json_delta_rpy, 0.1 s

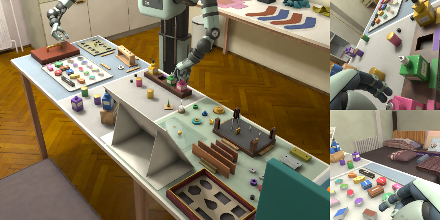R 436 -432 117, -15 80 -58, 98 17 -2, 14, tips 12 21 104, 13 58 106, 5 37 62, -9 34 55. L 412 386 89, 0 0 -100, -63 78 0, 35, tips 13 -15 104, 20 -63 105, 5 -63 106, -8 -34 55. Base. Camera 1749 1196 942, -69 -47 -56, -57 82 0

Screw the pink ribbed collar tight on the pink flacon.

{"right": {"grip": 0.17}, "left": {"rotation": {"roll": -0.3, "pitch": 0.0, "yaw": 11.1}}}
